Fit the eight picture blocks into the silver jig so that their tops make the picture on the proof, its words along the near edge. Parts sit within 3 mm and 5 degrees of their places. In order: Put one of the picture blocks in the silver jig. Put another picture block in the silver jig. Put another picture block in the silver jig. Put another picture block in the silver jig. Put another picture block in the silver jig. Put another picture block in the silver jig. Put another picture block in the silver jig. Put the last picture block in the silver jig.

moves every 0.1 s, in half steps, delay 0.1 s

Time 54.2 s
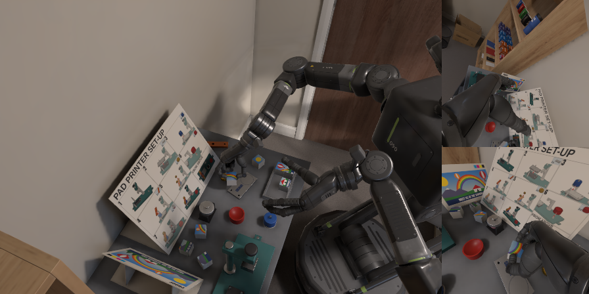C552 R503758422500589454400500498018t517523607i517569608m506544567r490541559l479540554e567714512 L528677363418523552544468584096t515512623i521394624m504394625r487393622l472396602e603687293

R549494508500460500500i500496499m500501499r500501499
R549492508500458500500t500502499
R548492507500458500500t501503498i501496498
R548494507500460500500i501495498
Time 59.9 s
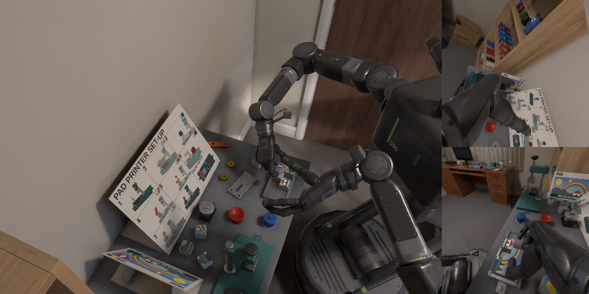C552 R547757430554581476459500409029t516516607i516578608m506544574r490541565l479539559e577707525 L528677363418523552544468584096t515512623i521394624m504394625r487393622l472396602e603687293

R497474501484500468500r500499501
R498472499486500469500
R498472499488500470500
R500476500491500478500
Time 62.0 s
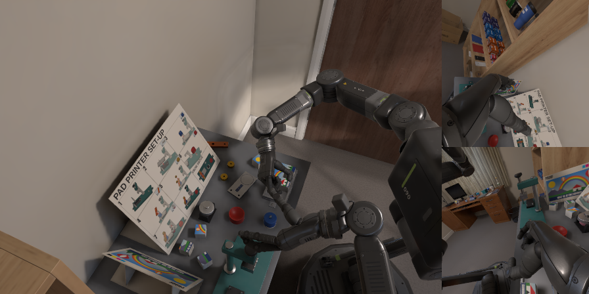C552 R547749402565558451440500420029t516516607i516578608m506544574r490540566l479539559e593711488 L514677341431523568561468572096t515512623i521394624m504394625r487393622l472396602e575687258

B523565456
B522563458
B520559461
B518553464
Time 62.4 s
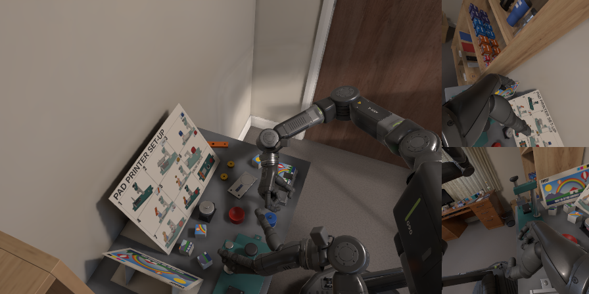C552 R544749386559558443430500428029t516516607i516578608m506544574r490540566l479539559e601711465 L504677329440523577570468564096t515512623i521394624m504394625r487393622l472396602e553687240

B516545469
B513538475
B510529481
B506520487
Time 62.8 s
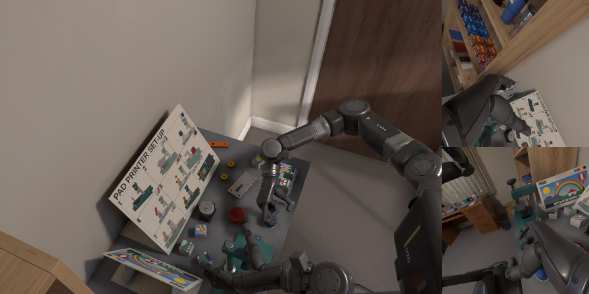C552 R541749376554558438425500434029t516516607i516578608m506544574r490540566l479539559e605711448 L496677322447523581575468558096t515512623i521394624m504394625r487393622l472396602e537687228

B503510493
hold
hold
hold
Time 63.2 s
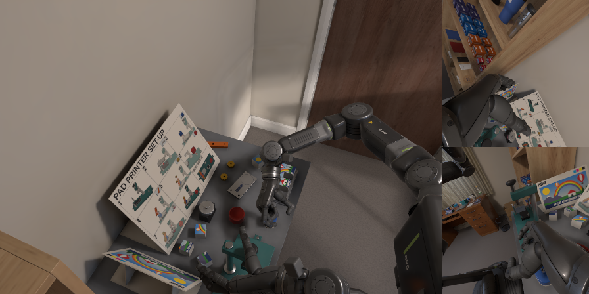C552 R541749374552558437423500436029t516516607i516578608m506544574r490540566l479539559e606711444 L495677321448523582576468557096t515512623i521394624m504394625r487393622l472396602e532686226

hold
hold
hold
hold
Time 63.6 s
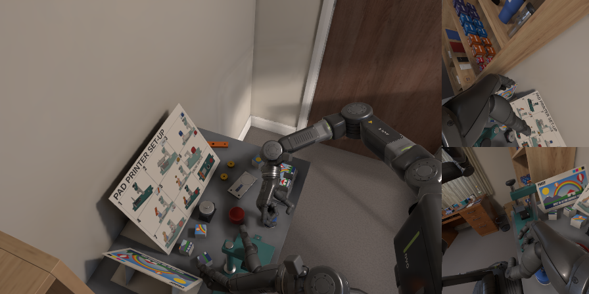C552 R541749374553558437423500436029t516516607i516578608m506544574r490540566l479539559e606711444 L495677322448523582576468557096t515512623i521394624m504394625r487393622l472396602e532687226

hold
hold
Rt500499502i499501503
Rt501494510i498508512
Rt503485515i498519516
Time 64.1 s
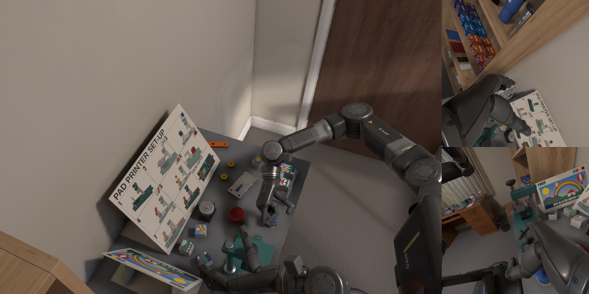C552 R541749374553558437423500436030t516516607i516578608m506544574r490540566l479539559e606711444 L495677322448523582576468557096t515512623i521394624m504394625r487393622l472396602e532687226

Rt498477513i500524511
Rt498480507i502515505
Rt499486501i502508500
Rt500494499
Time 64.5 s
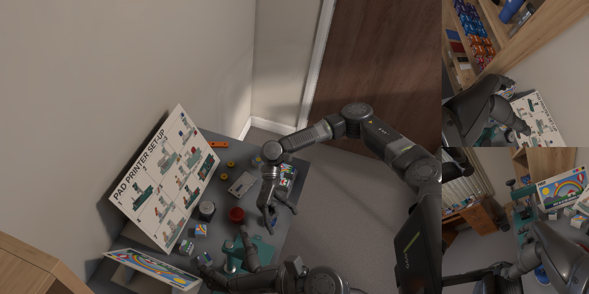C552 R541749374553558437423500436065t516494624i515603624m506544574r490540566l479539559e606711444 L495677322448523582576468557096t515512623i521394624m504394625r487393622l472396602e532687226

hold
R501498498t499505501i500499500
R481496498502506501500t499511501i499493501
R452494493505514504500t499515501i499489501
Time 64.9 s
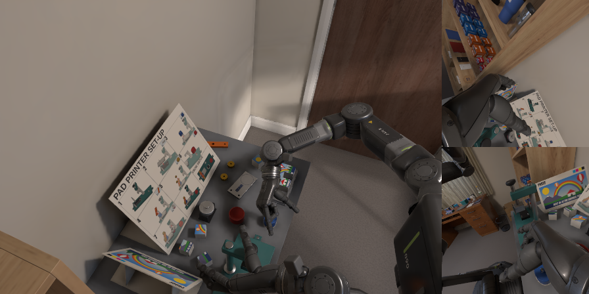C552 R541749374553558437423500436070t516489623i516605624m506544574r490540566l479539559e606711444 L495677322448523582576468557096t515512623i521394624m504394625r487393622l472396602e532687226

R425494491508526506500t500513501i500486501
R409498490510534507500t500512500i500487500
R405498490513538506500t500511500i500487500
R409500490514538507500t500505500i500495500
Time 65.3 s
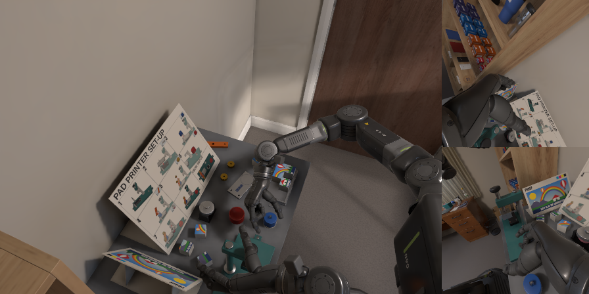C552 R527748373541562433414500448045t515506625i515589625m506544574r490540566l479539559e601712442 L495677322448523582576468557096t515512623i521394624m504394625r487393622l472396602e532687226

R414500490514540507500t500504500i500495500e469486492
R418502490514540507500i500497500
R420500491515540505500t500498500i500499500
R421500489514540502500t500499500i500499500
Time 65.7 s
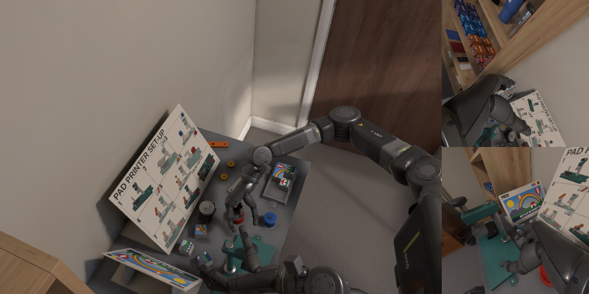C552 R508749371520569431404500473035t515512625i515581625m506544574r490540566l479539559e594710440 L495677322448523582576468557096t515512623i521394624m504394625r487393622l472396602e532686226

R418500490514540502500t500504500i500494500m500500499
R419502488514540502500t500503500i500499500m500500501
R417502489517540501500
R413502487515540501500m500500501e435480460
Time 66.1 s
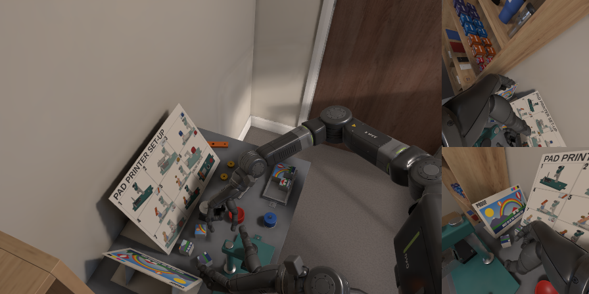C552 R491750370501576435400501499031t515514625i515577625m506544574r490540566l479539559e585707436 L495677322448523582576468557096t515512623i521394624m504394625r487393622l472396602e532686226

R407506486516540499500e428486448
R403510485514538498500e425496435
R418520485514534498500
R446530488510526498500
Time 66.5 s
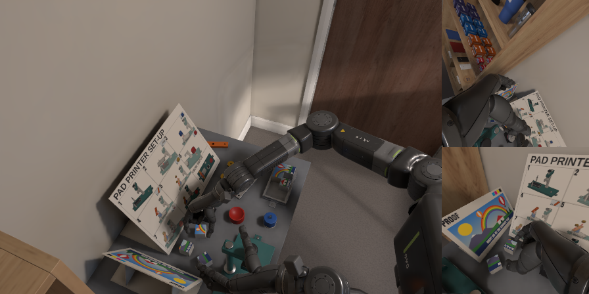C552 R472752367486582445403501525032t515514625i515580625m506543575r490540566l479539559e571704426 L495677322448523582576468557096t515512623i521394624m504394625r487393622l472396602e532686226

R475528492507516499500
hold
R502502501
hold
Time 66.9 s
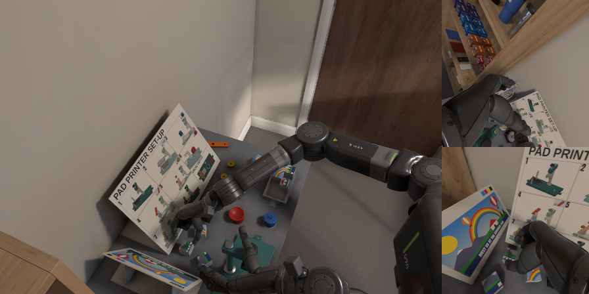C552 R464757366481585451407500537032t515514625i515580625m506543575r490540566l479539559e565706419 L495677322448523582576468557096t515512623i521394624m504394625r487393622l472396602e532686226

hold
R500524496500502500500
R497550492
R499560488
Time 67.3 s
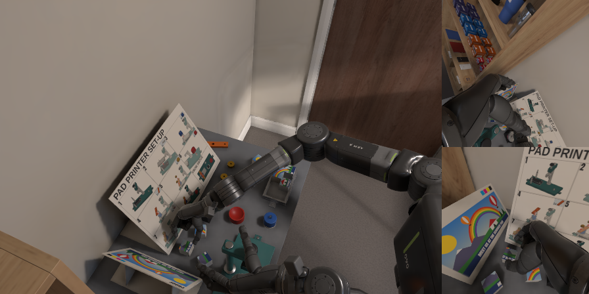C552 R464758366480585451407500537032t515514625i515580625m506543575r490540566l479539559e565707419 L495677322448523582576468557096t515512623i521394624m504394625r487393622l472396602e532686226

R497546492
R501528494
hold
hold
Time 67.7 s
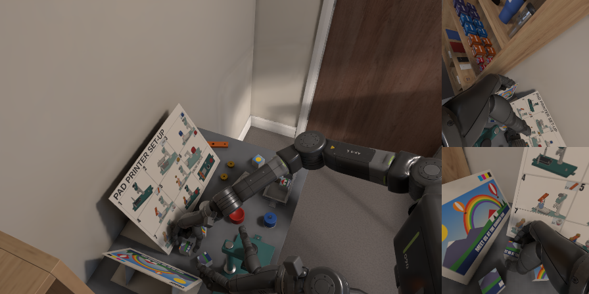C552 R463769364480585451407500538032t515514625i515580625m506543575r490540566l479539559e564713415 L495677322448523582576468557096t515512623i521394624m504394625r487393622l472396602e532686226

hold
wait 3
R501496503
hold
hold
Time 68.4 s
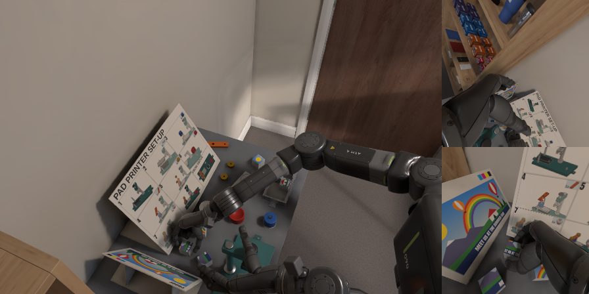C552 R463769364480585451407500538032t515514625i515580625m506543575r490540566l479539559e564713415 L495677322448523582576468557096t515512623i521394624m504394625r487393622l472396602e532686226

hold
Rt500503500i500497500
Rt500505500i500495500
Rt500505500i500495500
Rt500505500i500495500
Rt500505500i500495500
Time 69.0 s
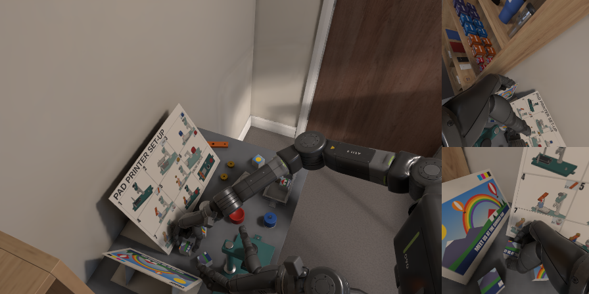C552 R463769365480585451407500538026t515518625i515576625m506543575r490540566l479539559e565713415 L495677322448523582576468557096t515512623i521394624m504394625r487393622l472396602e532686226

Rt500504500i500495500
Rt500505500i500495500
Rt500505500i500495500
Rt500506499i500494499
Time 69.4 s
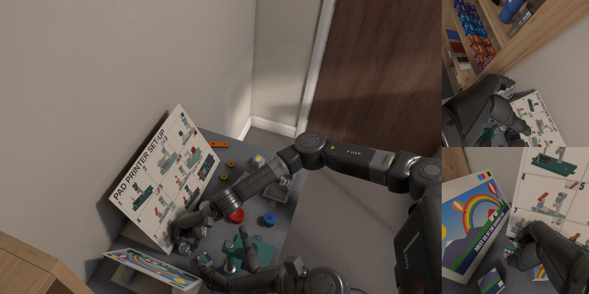C552 R463769365480585451407500538018t515523625i515570626m506543575r490540566l479539559e565713415 L495677322448523582576468557096t515512623i521394624m504394625r487393622l472396602e532686226

Rt502520494i503480494m500500497r500500498l500501498
Rt503534487i505467487r500500497l501500497
Rt504538484i506463483m500500497l501500497
R501494498t504538484i505462483m500500497r500500497l501501497
R501474498m500500497r500500497l501501498e497484505
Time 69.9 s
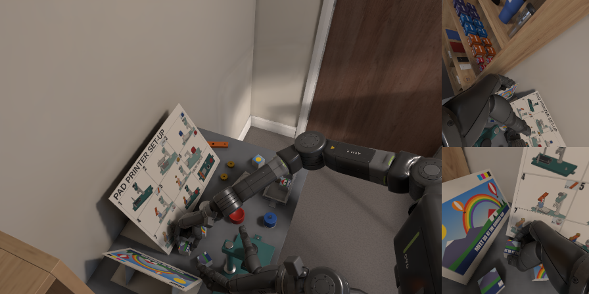C552 R463769365480585451407500538015t514526624i518569626m506543572r490540563l479539557e565713415 L495677322448523582576468557096t515512623i521394624m504394625r487393622l472396602e532686226

R506452501t506537484i505462482m500500497l500500498e500472513
R532438507m500500497r500500497l500500498e519470535
R561438511e539472554
R589448518m500500497r500501497l500501498e557480567
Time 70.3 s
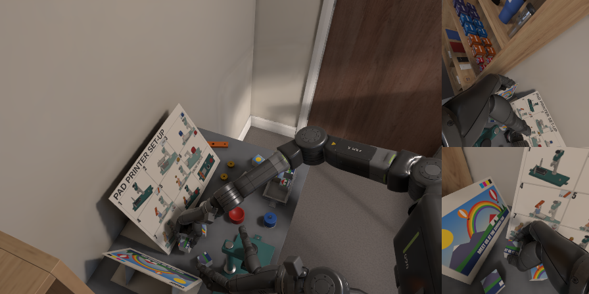C552 R465761365480585451407500538015t515526624i515569625m506544568r490540560l479540554e566708419 L495677322448523582576468557096t515512623i521394624m504394625r487393622l472396602e532686226

R603458521500500500500e568482570
R614466521m500500497r500501498l500501498e576484568
R614468521e581482563
R611470522498500499500e582482555
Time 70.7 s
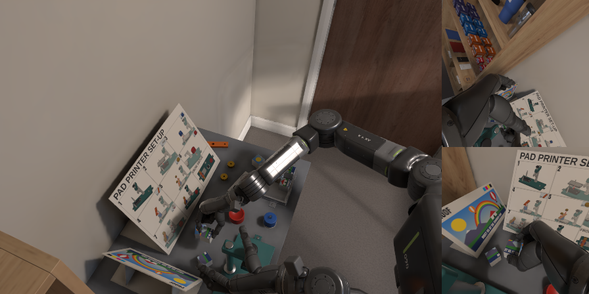C552 R485753369479585452408499539015t516526624i515569625m506544565r490541557l478541552e579705432 L495677322448523582576468557096t515512623i521394624m504394625r487393622l472396602e532687225

R613474523m500501499r500501499l500501500
R613476528501502498500
R612478534
R608482543
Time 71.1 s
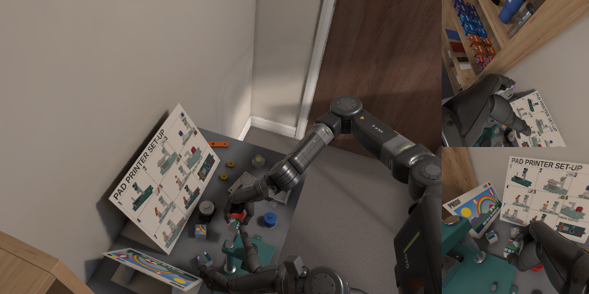C552 R507747374479585452408500540015t516526624i515569625m506544563r490542556l478542551e597701443 L495677322448523582576468557096t515512623i521394624m504394625r487393622l472396602e532687225

R606490551
R597500562498500499500
R587506573
R575518585
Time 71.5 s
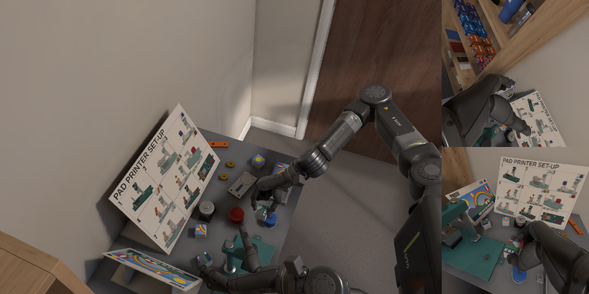C552 R527745384478585452408500540015t516526624i515569625m506545563r490542556l478542551e620695449 L495677322448523582576468557096t515512623i521394624m504394625r487393622l472396602e532687225

R562526594
R549534597
R542536593500502500500
R533538571
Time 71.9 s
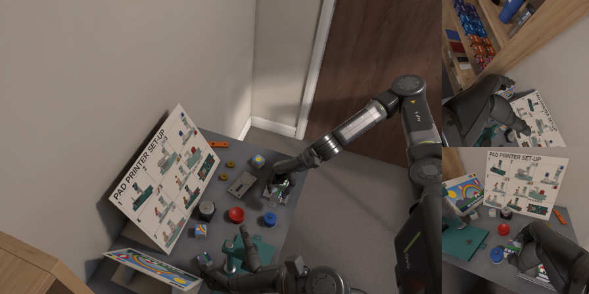C552 R541750403479585451408500540015t516526624i515569625m506545563r490542556l478542551e642687448 L495677322448523582576468557096t515512623i521394624m504394625r487393622l472396602e532687225

R521534543
R509522518
R502508505
hold
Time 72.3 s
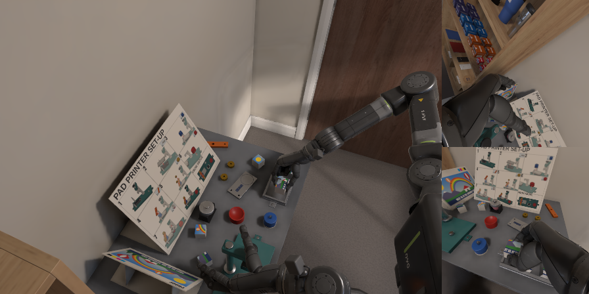C552 R546757414478585451409500541015t516526624i515569625m506545563r490542556l478542551e647684447 L495677322448523582576468557096t515512623i521394624m504394625r487393622l472396602e532687225

R499498497
hold
R500504496
R500516496500498500500
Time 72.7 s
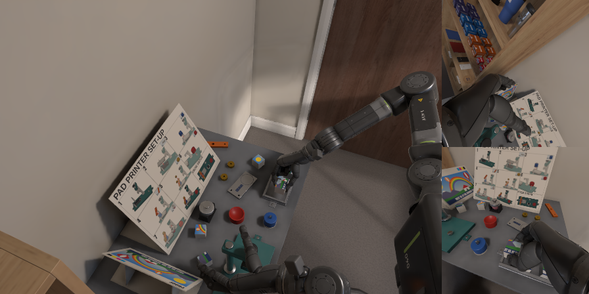C552 R546757414478585452409500541015t516526624i515569625m506545563r490542556l478542551e647684447 L495677322448523582576468557096t515512623i521394624m504394625r487393622l472396602e532687225

R500526496
R501528498
R504520506
R510510520
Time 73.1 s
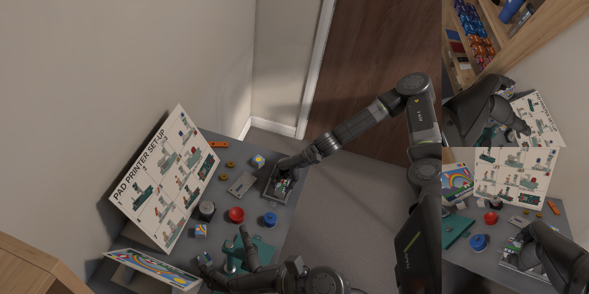C552 R546762414479585451408500540015t516526624i515569625m506545563r490542556l478542551e645685448 L495677322448523582576468557096t515512623i521394624m504394625r487393622l472396602e532687225

R517502530
R516498532e518492495
R510498525502500501500e511494496
R507498517e510492498
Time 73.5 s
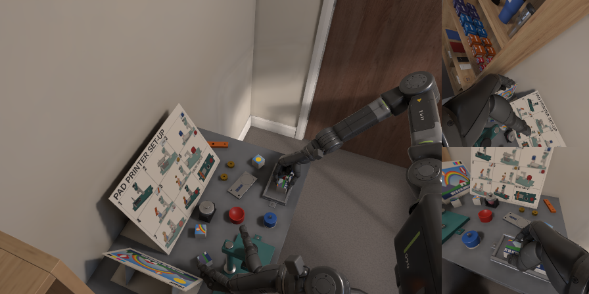C552 R548763419479585451408500540015t516526624i515569625m506545563r490542556l478542551e647684447 L495677322448523582576468557096t515512623i521394624m504394625r487393622l472396602e532687225

R505498509e503492499
R502500501
R501504498
R502508496t503537484r499501500
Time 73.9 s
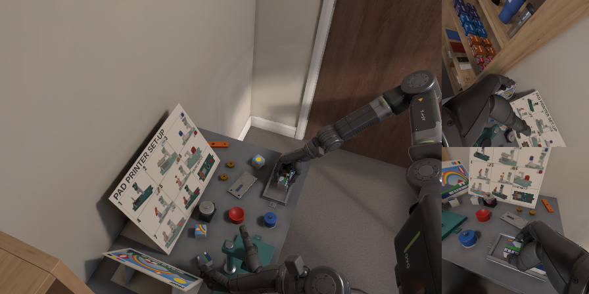C552 R549764421478585452408500540015t516526624i515569625m506545563r490542556l478542551e647683447 L495677322448523582576468557096t515512623i521394624m504394625r487393622l472396602e532687225

R504512495
R505514494
R504510495
hold
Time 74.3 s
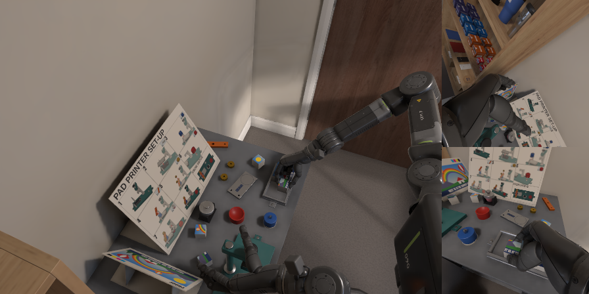C552 R550766421478585452408500540015t515526624i515569625m506545563r490543556l478542551e647684447 L495677322448523582576468557096t515512623i521394624m504394625r487393622l472396602e532687225

R501500498
hold
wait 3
R499500497
hold
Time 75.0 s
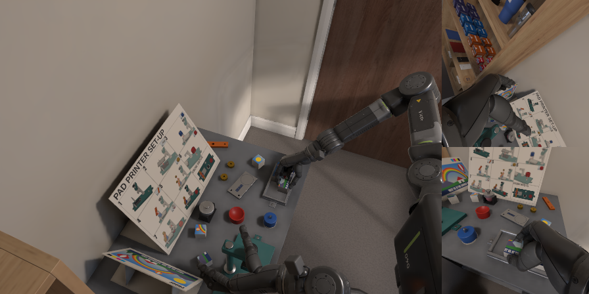C552 R550767421478585452408500540015t515526624i515569625m506545563r490543556l478542551e647684447 L495677322448523582576468557096t515512623i521394624m504394625r487393622l472396602e532687225

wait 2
Rt501520494i503479494
Rt500499500i500499500
Ri500501500
Rt500499500i500502500
Rt500499500i500502500
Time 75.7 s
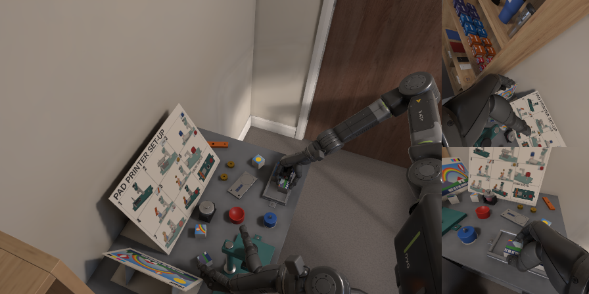C552 R550767421478585452408499540019t515524624i515571626m506545563r490543556l478542551e647684447 L495677322448523582576468557096t515512623i521394624m504394625r487393622l472396602e532687225

Rt500498500i500502500
Rt500490500i500508500m500499504r500499502l501498502
Rt500492500i500507500m500500506r500498506l500499503
Rt500495500i500503500m500500507r500499505l501498505
Rm500500506r500499503l500499504
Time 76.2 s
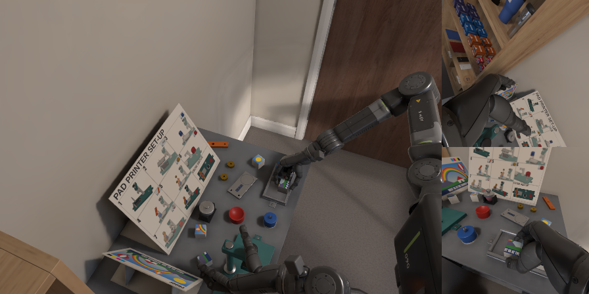C552 R550767421478585452408500540029t515517625i515578626m506544566r490541559l478541553e647684447 L495677322448523582576468557096t515512623i521394624m504394625r487393622l472396602e532687225

R499486497m500499505r500500502
R499468497r500500502l500500502
R490454489500496500500m500500502r500500502
R473450474500488500500r500500502l501500502
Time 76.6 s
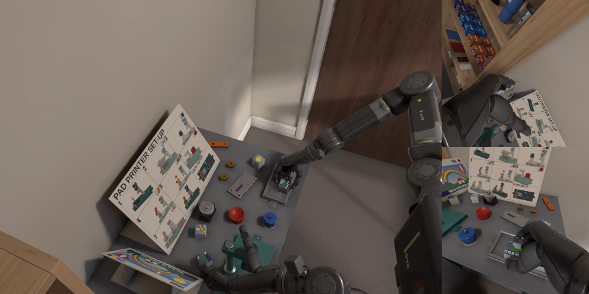C552 R550765421478585452408499540030t515516624i515578626m506543573r490541563l478540557e648683447 L495677322448523582576468557096t515512623i521394624m504394625r487393622l472396602e532687225

R449458453500482500500r500500502
R430472438500476500500
R416484429500472500500l500500501
R414488425500470500500r500499501
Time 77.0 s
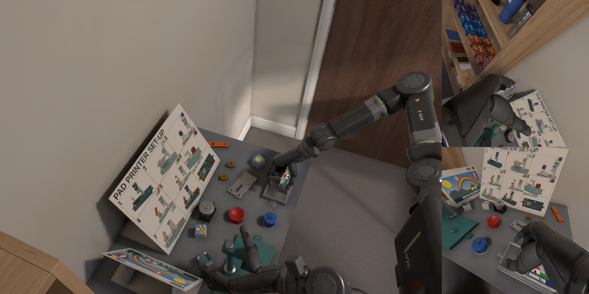C552 R541757413484585450405500530030t515516624i515578626m506544574r490541565l479540559e642686448 L495677322448523582576468557096t515512623i521394624m504394625r487393622l472396602e532687225

R414488425500468500500
R416488426500468500500e394550494
R414490425500466500500e389544487
R414490425502466501500
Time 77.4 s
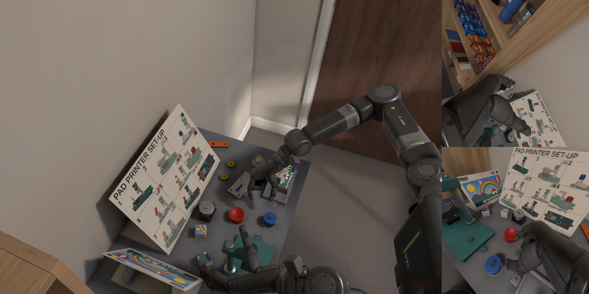C552 R524755398496585447400500508030t515516624i515578626m506544574r490540566l478539560e622698449 L495677322448523582576468557096t515512623i521394624m504394625r487393622l472396602e532686226

R416492425502466501500
R416490426501466503500
R418494425500466500500
R416492425500466500500
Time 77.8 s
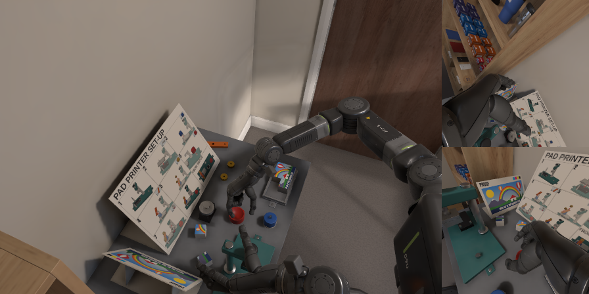C552 R507754383509585448401500483030t515516624i515578626m506544574r490540566l478539560e598706443 L495677322448523582576468557096t515512623i521394624m504394625r487393622l472396602e532687226

R415492422500468500500
R416494425501470503500
R418496425501472503500e394502403
R420500426501474503500e397496391
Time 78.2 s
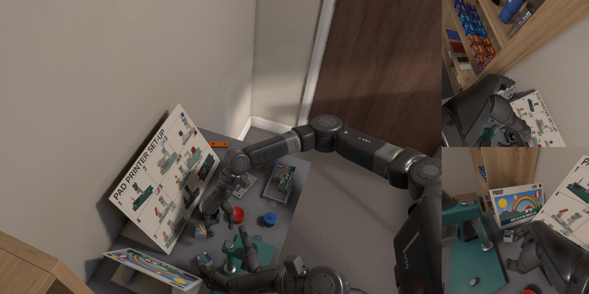C552 R490753368521585451408500461030t515516624i515578626m506544574r490540566l478539560e575711428 L495677322448523582576468557096t515512623i521394624m504394625r487393622l472396602e532687226

R435508438502478501500
R462524455502484501500
R484524479500492500500
R498514495
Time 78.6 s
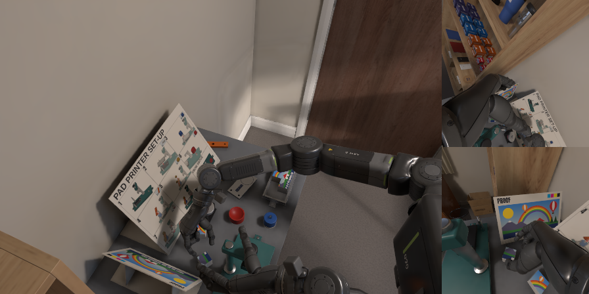C552 R477755356529585455416500446030t515516624i515578626m506544574r490540566l478539560e558710408 L495677321448523582576468557096t515512623i521394624m504394625r487393622l472396602e532686226

hold
R504498502501500503500
hold
hold
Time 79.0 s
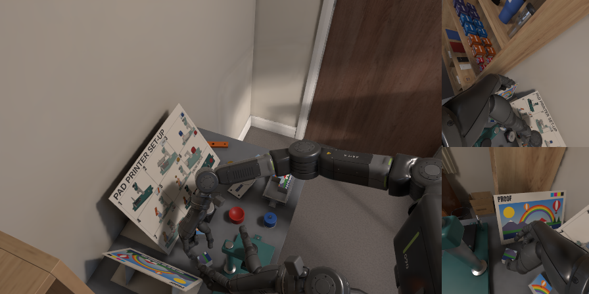C552 R477757355529585456416500445030t515516624i515578626m506544574r490540566l478539560e558711406 L495677322448523582576468557096t515512623i521394624m504394625r487393622l472396602e532686226

R504524495t500498500i500502500
R506550492
R509562491
R505548494
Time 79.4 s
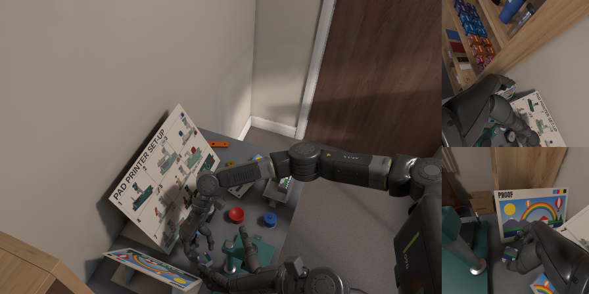C552 R477762354529585456417500445031t515515624i515579626m506544574r490540566l478539560e558714404 L495677322448523582576468557096t515512623i521394624m504394625r487393622l472396602e532686226

R504528495
hold
hold
hold
